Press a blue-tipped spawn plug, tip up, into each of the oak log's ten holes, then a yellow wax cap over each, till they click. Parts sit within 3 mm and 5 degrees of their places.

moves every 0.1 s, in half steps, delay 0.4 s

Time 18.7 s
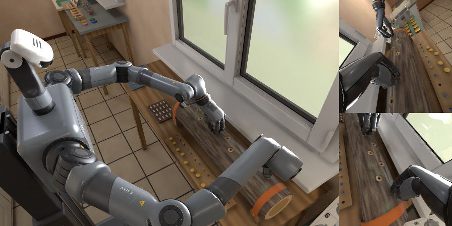C542 R573689371496600498538503592000t517540624i524554625m506556624r487540563e491634306 L532691429505600502425503566000t516460624i524445624m506444624r487460563e433644486

hold
L499502502
R498500499
hold
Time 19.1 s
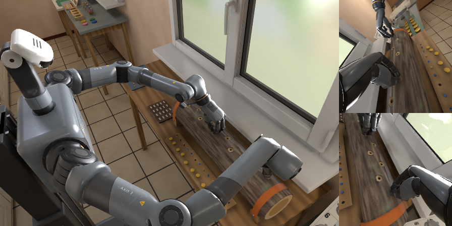C542 R573689371496600498538503592000t517540624i524554625m506556624r487540563e491634306 L532691429505600502425503566000t516460624i524445624m506444624r487460563e433644486

Ri500498499r500501499
R500500500t500502499i500499499m500499500r500501500 Lt501499499i500501500
Rt500498500i500502500m500501500r500500502 Lt501502499i500499500m500499500r500500502
R500500500t500496500i500504500m500502500r500499504 Lt500504500i500497500m500498500r500500503
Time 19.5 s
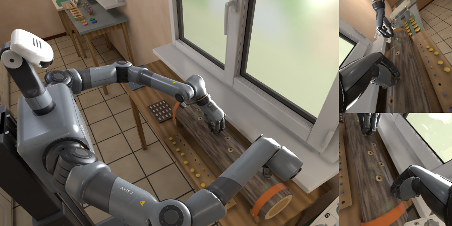C542 R573690370496600498538503592000t517540624i524554625m506556624r487540563e491634306 L532691429505600502425503566000t516460624i524445624m506444624r487460563e433644486

Rt500496500 Lt500504500m500497500r500500503
Rt500497500i500503500 Lr500500502
Ri500501500 L500500500
hold
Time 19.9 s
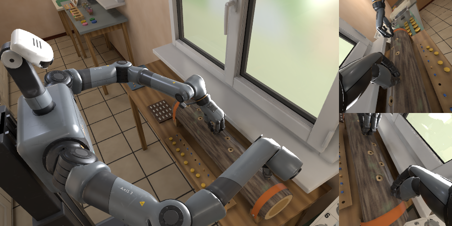C542 R573690370496600498538503592000t517540624i524555625m506556625r487541564e491634306 L532691429505600502425503566000t517461623i524444625m506444624r487460563e433644486

Rt500498500i500502500m500502500 Lt500502500i500498500m500498500
hold
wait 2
R500498500t500498500i500501500m500502500 L500498500t500502500i500498500m500499500
R500492500i500501500 L500490500e504488502
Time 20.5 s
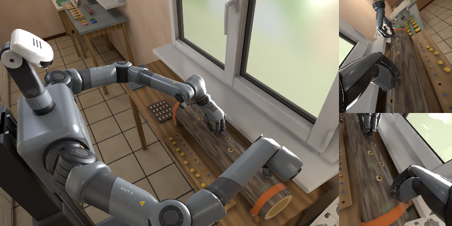C542 R573690370496600498538503592008t516535624i525559625m506559624r487540567e491634306 L532691429505600502425503566008t517465623i525441624m506441624r487460567e433644486

R500482500 L500482500i500499500
R496476498 L498478499
R492476498500498500500 L495478496
R481482493503488499500 L486480493499504502500
R469490487503478499500e488486479 L476486490499510502500
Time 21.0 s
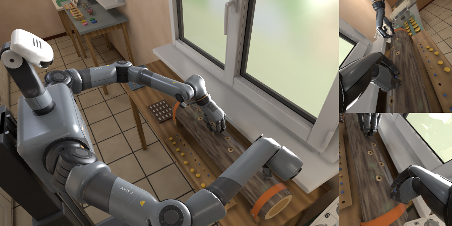C542 R573689370496600498538503592012t516532624i525561625m506561625r487540567e491634306 L532690429505600502425502566013t516468623i525438624m506439624r487460567e433642486

R457500483500470500500 L465498490499514502500
R449506486500466500500 L456508490501516503500
R445512489502464501500 L452514490501516503500
R444514491502464501500 L451516492499516502500
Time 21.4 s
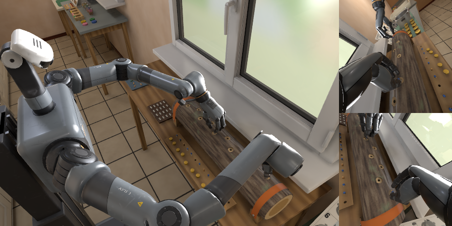C542 R570684369497600499532502595013t516532624i525561625m506562625r487540567e489632303 L530686428505600501427502568013t516468623i525438624m506439624r487460567e432641488

R444518491502464501500 L453520492499516502500
R444520492502464501500 L453526495498518504500
R447526494502464501500 L457532497498518504500
R452532499502464501500 L464536500499516502500
